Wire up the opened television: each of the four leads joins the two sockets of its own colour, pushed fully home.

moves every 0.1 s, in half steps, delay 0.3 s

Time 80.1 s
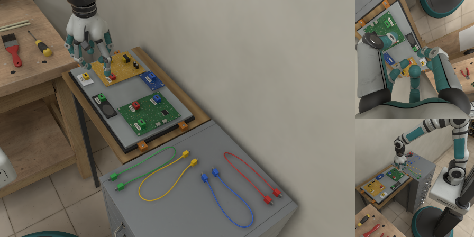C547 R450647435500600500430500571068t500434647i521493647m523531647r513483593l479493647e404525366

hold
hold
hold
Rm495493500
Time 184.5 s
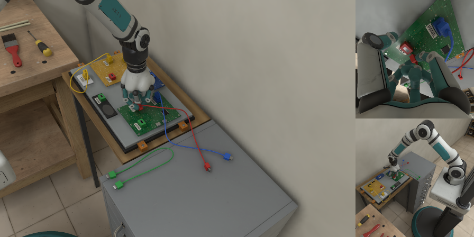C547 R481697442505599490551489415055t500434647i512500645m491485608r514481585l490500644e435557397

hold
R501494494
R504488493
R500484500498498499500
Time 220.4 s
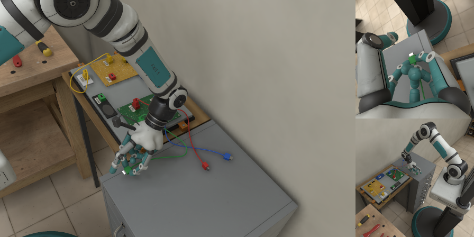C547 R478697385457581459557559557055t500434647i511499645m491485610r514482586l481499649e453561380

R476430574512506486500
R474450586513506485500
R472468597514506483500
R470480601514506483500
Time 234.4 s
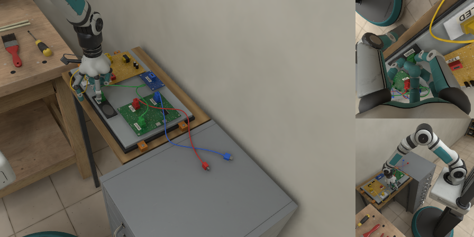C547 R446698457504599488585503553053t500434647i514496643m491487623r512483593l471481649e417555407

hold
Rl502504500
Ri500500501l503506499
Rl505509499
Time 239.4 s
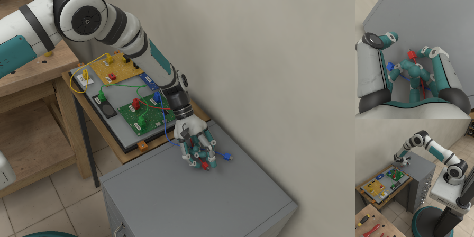C547 R533710396540573444459568561053t500434647i521493647m491487623r512483592l479493647e457584393

hold
hold
hold
hold
Ri491503500m499498494l509503500
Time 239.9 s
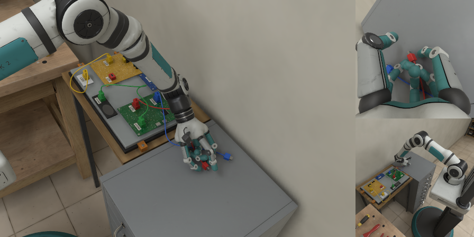C547 R534711395540573444459568561053t500434647i521493647m491487623r512483592l479493647e458585393

Ri487504496m497495489l513504496
Ri486504495l514504495
Ri484505491m497496489l516505492
Ri484505491m497497490l516504491
Ri484504491m497497490l516504490
Rm497497489
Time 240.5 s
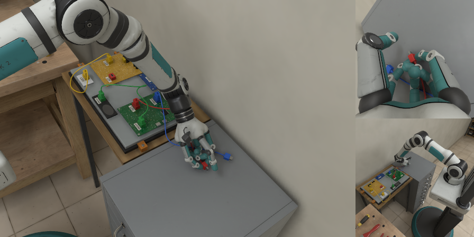C547 R534711395540573444459568561054t500434647i512497645m490485617r513482590l488497645e458585393

hold
Rm497497489l516502490
Rm497498489
hold
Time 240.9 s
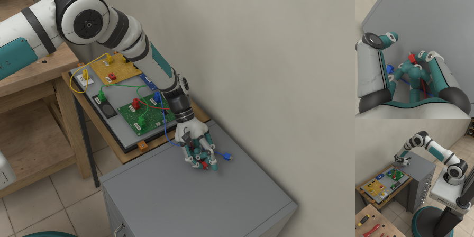C547 R534711395540573444459568561055t500434647i511498645m491485611r513482587l489498645e458584393

hold
R497484501501502498500
R494468503505504496500
R491448508510512490500
R488432509518524485500
R487420511525534480500
R486414513531540478500
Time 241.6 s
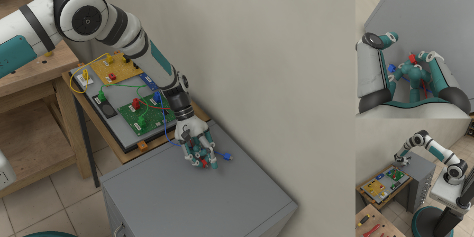C547 R533706396540573445463568563055t500434647i511499645m491485611r513482587l489499645e456579392

R480414519534544476500
R473420526534546476500
R464430535535546479500
R457440542535546479500
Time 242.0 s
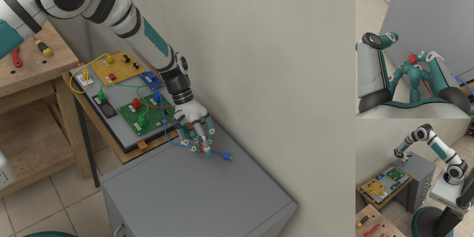C547 R530689399538578450492557582055t500434647i511499645m491485611r513482587l489499645e449563388

R450456547536548481500
R444470553535550483500
R445480556534550485500
R444490558535552488500
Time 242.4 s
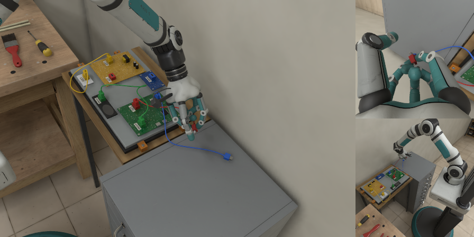C547 R521675408536584459531531590055t500434647i511499645m491485611r513482587l489499645e440552386

R444492558534554489500
R443494555532554493500
R443494555532554493500
R444494553531556495500
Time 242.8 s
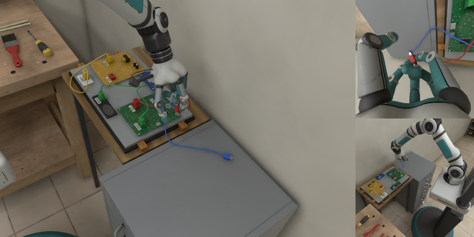C547 R509672421532589468566503575055t500434647i511499645m491485611r513482587l489499645e434548388

R444494553530556496500
R445494556532556497500
R445492556529558498500
R442492557527558501500
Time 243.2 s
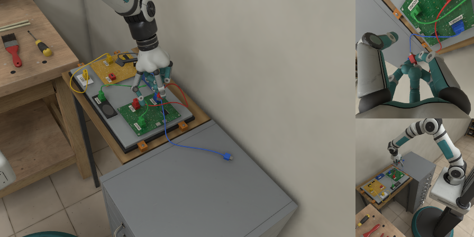C547 R496671434525594477590485540055t500434647i511499645m491485611r513482587l489499645e429545390

R441494559526556503500
R441496559526556503500
R440502560522556506500
R439510559520556509500
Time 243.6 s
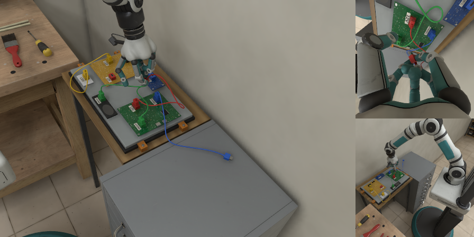C547 R484670447519597488598481495055t500434647i511499645m491485611r513482587l489499645e424544392

R442526557517554510500
R448540555513552510500
R454554548509550512500
R465564538506546513500
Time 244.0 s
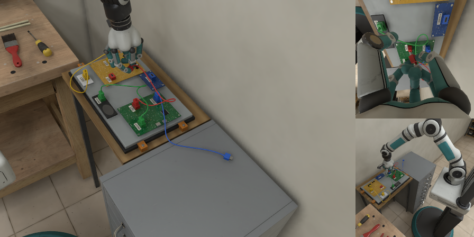C547 R470672461511599497587489452055t500434647i511499645m491485611r513482587l489499645e421546396

R474562525504536509500
R481552517501526507500
R487538511500516504500
R492526507
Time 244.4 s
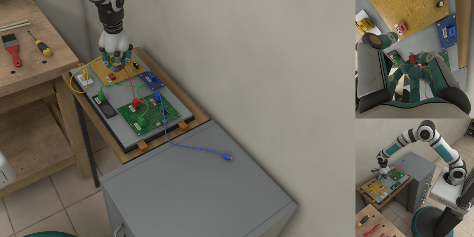C547 R461685472503600500565498424055t500434647i511499645m491485611r513482587l489499645e422556405

R496512502502502501500
hold
hold
hold
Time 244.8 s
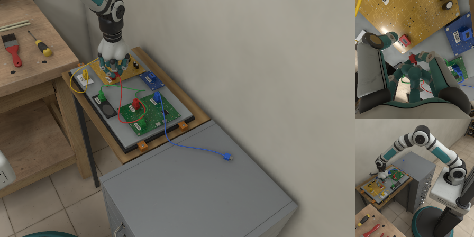C547 R458693475500600499557500418055t500434647i511499645m491485611r513482587l489499645e423561409

hold
R499506497499498497500
R499516497496498495500
R498522499491500495500
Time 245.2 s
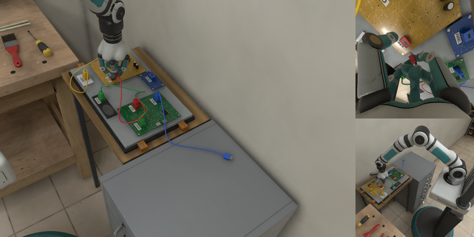C547 R458693475500600500556500417055t500434647i511499645m491485611r513482587l489499645e423561408

R496522502491500495500
R494512506
R492500507498500499500
R491490508
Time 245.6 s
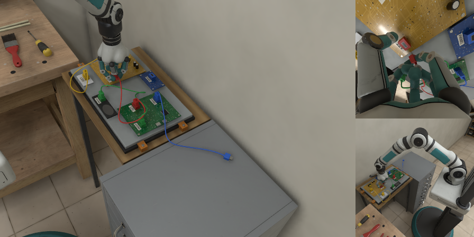C547 R458697475503600495557494418055t500434647i511499645m491485611r513482587l489499645e423565412

R491488511
R490488513
R492492509
R495494504
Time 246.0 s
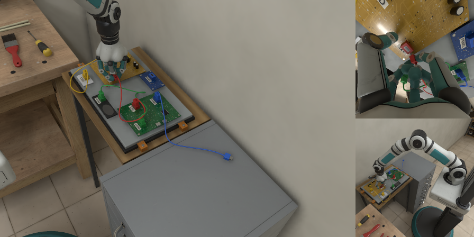C547 R456697478504600494557493418055t500434647i511500645m491485611r513482587l489500645e422565413

hold
R500492496
R501488494
R500484500499502497500
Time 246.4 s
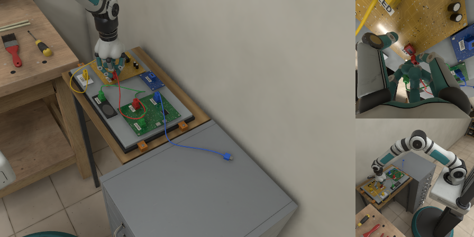C547 R455696479504600494557493418055t500434647i511501645m491485611r514482587l489500645e421566413

R495484509495504493500
R488490516494504487500
R486498517490504485500
R488500514493504489500
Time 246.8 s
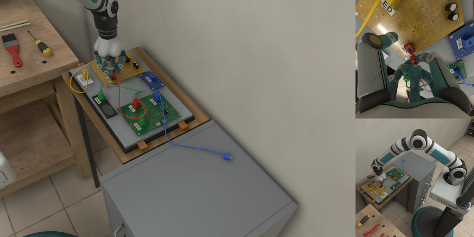C547 R455693480506600492556490417055t500434647i511500645m491485611r514482587l489499645e420565413

R492502509497502494500
R496500502
hold
hold
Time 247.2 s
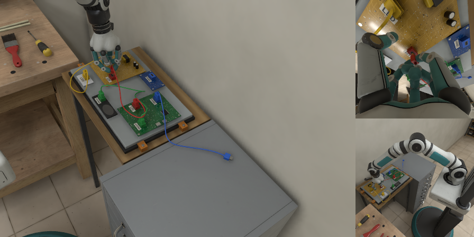C547 R453694483514598487552482417055t500434647i512500645m491485611r514482587l489499645e416568417

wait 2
R506498490
R512498479502498504500
R517496470506494510500
R519496467505492515500
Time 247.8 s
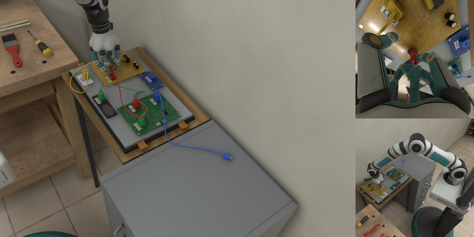C547 R453694483514598487552481417055t500434647i512500645m491485611r514482587l489499645e416568416

R516506472505492515500
R509514484506494513500
R500514496
R495508504501498503500
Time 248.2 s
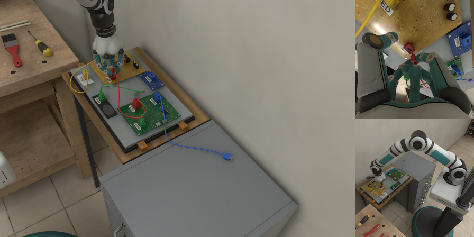C547 R456694478507599491557488419055t500434647i512500645m491485611r514482587l489499645e421565413

R490500510
R491496508
R495494504
hold
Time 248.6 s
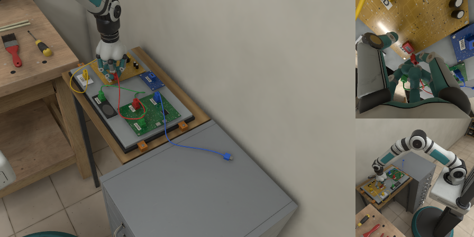C547 R456697478502600493560493420055t500434647i512500645m491485611r514482587l489499645e421566413

R502492497
R503488495
R497484501498502496500
R493484508495504493500
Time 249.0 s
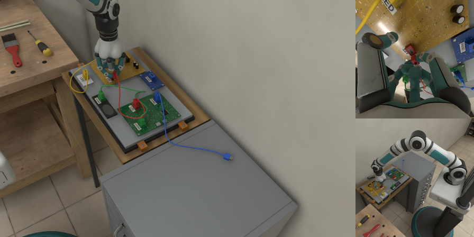C547 R455696479503600493560493420055t500434647i512501645m491485611r514482587l489500644e421566413

R489490515493506489500
R487498518490506485500
R489502515493506489500
R492500509497502494500
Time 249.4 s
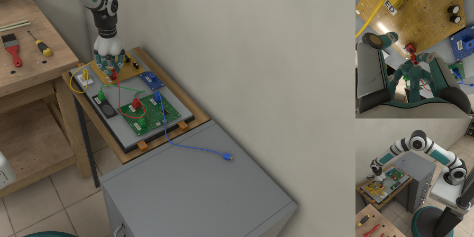C547 R454693480506599490558488419055t500434647i512500645m491485611r514482587l489499644e419566415

hold
R498498499500500500500
hold
hold
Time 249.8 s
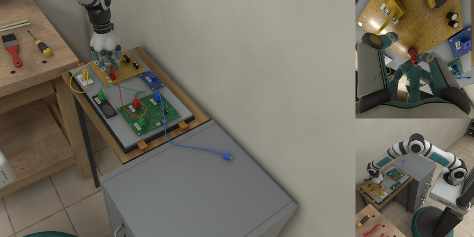C547 R453694484513598485554481418055t500434647i512500645m491485611r514482587l489499644e416569417

hold
R499498497496496502500
R498498499494492506500
R501500498495494504500
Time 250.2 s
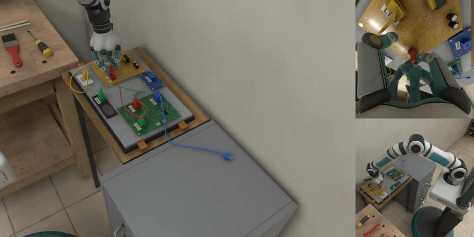C547 R453694484512598485554481418055t500434647i512500645m491485611r514482587l489499644e416570417

R503502495496496502500
R500504491
R499504493
R499504495
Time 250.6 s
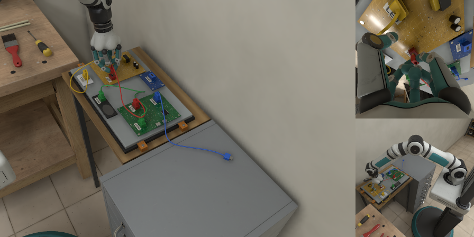C547 R453695483510598481559479422055t500434647i512500645m491485611r514482587l489499644e417572418

R500506496
R500508496
R500510496
hold
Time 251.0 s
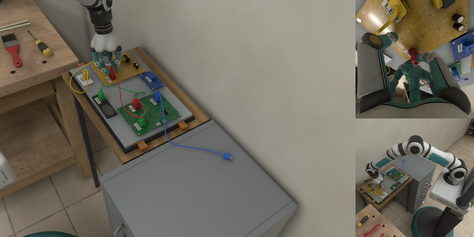C547 R453696483510598482559479422055t500434647i512501645m491485611r514482587l490499644e417572418

hold
hold
hold
hold
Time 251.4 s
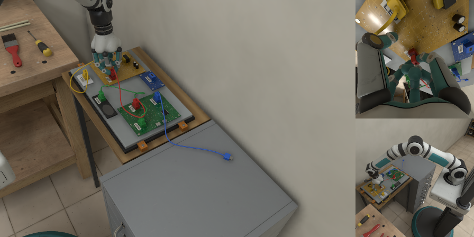C547 R453696483510598482559479422055t500434647i512502645m491485611r514482587l490500644e417573419

R498504496510498506500
R497504498522496515500
R498506496527496518500
R497506498528496516500
R497504498519496511500
hold
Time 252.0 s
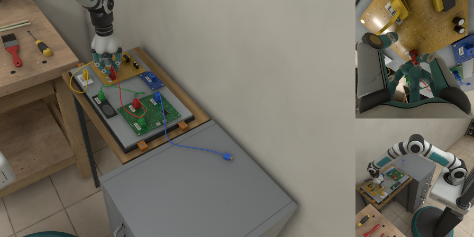C547 R452696483504600492561491421055t500434647i512503644m491485611r514482587l490501643e420568415

hold
hold
hold
Rm500503509
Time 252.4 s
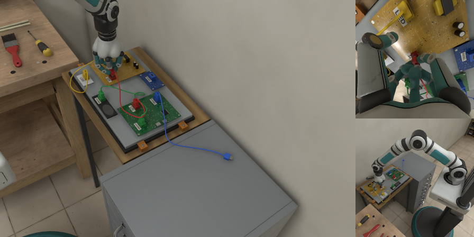C547 R452696484498600502563503422055t500434647i512504644m491485611r514482586l490502643e421566413

Rm502504510
Rm502505510
Rm503505509
Rm503504509
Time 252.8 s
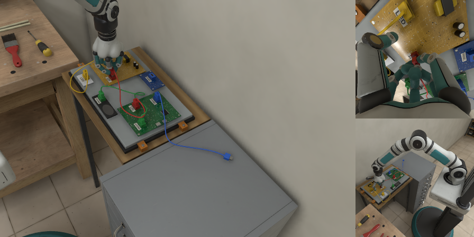C547 R452696484498600502563503422054t500434647i512504644m491485615r513482588l490502643e421566413

Rm503504509
Rm503504509
hold
hold
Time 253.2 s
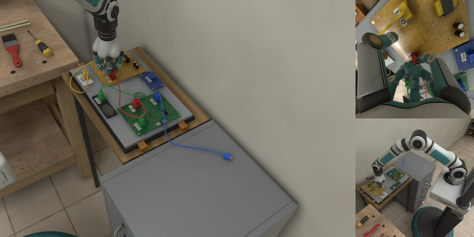C547 R452696484498600502563503422052t500434647i512505644m491488622r513483592l490503643e421566413

R496510500
R493514501
R493516501
R494520499
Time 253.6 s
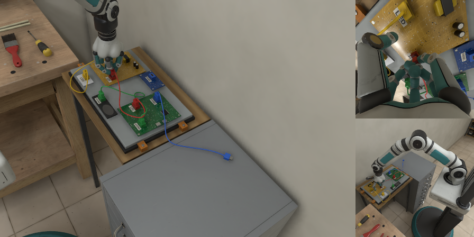C547 R452696484498600502563503422052t500434647i513505644m491488625r513483592l490503643e421566413

R494520499
R495520497
R496524495
R496526495
